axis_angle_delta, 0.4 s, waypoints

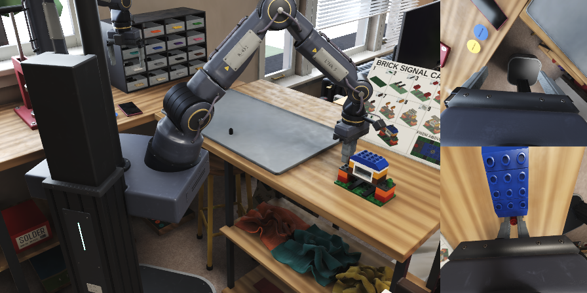R 245 -636 81, 0 0 -100, -82 57 0, 14. L 433 185 269, 0 0 -100, 0 -100 0, 110. Base. Camera -863 -585 700, 84 27 -48, 29 -96 -3

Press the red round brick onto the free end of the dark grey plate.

right position: 0.0 -0.1 -0.1; rotation: -0.96 -0.12 -0.24 0.2; gripper: 0.0
left position: 0.0 0.1 0.0
base: 0.0 0.0 0.0
